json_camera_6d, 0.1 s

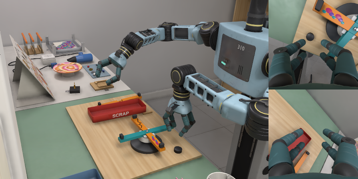R -138 -52 1248, -62 77 -16, -79 -60 13, 44, tips 19 -30 131, 19 30 131, -19 30 131, -19 -30 131. L 165 148 1058, -2 90 43, -79 -28 55, 34, tips 18 25 131, 19 -25 131, -19 -25 131, -19 25 131. Base. Camera 697, 2 -90 -43
{"right": {"position": [-0.138, -0.052, 1.248], "rotation": [-0.005, -0.204, -0.979, -0.787, -0.603, 0.130], "gripper": 0.044, "thumb": [0.019, -0.030, 0.131], "index": [0.019, 0.030, 0.131], "middle": [-0.019, 0.030, 0.131], "ring": [-0.019, -0.030, 0.131]}, "left": {"position": [0.165, 0.148, 1.058], "rotation": [-0.617, 0.327, -0.716, -0.787, -0.283, 0.549], "gripper": 0.034, "thumb": [0.018, 0.025, 0.131], "index": [0.019, -0.025, 0.131], "middle": [-0.019, -0.025, 0.131], "ring": [-0.019, 0.025, 0.131]}, "base": [0.000, 0.000, 0.000]}

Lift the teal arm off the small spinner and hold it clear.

{"right": {"position": [-0.138, -0.052, 1.248], "rotation": [-0.005, -0.204, -0.979, -0.787, -0.603, 0.130], "gripper": 0.044, "thumb": [0.019, -0.030, 0.130], "index": [0.019, 0.030, 0.132], "middle": [-0.019, 0.030, 0.132], "ring": [-0.019, -0.030, 0.132]}, "left": {"position": [0.139, 0.132, 1.078], "rotation": [-0.767, 0.261, -0.586, -0.641, -0.344, 0.686], "gripper": 0.034, "thumb": [0.018, 0.025, 0.131], "index": [0.019, -0.025, 0.131], "middle": [-0.019, -0.025, 0.131], "ring": [-0.019, 0.025, 0.131]}, "base": [0.000, 0.000, 0.000]}
